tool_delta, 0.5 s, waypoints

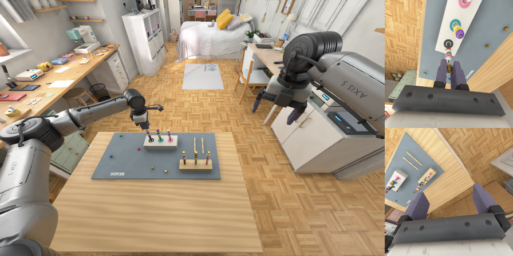R 256 273 308, 0 100 0, 85 0 -53, 94. L -255 514 471, 0 100 -1, 16 -1 -99, 13. Base. Camera 704, 0 75 66, 100 0 0

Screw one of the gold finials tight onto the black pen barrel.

R500500500 L500500500500500467487 B500500500
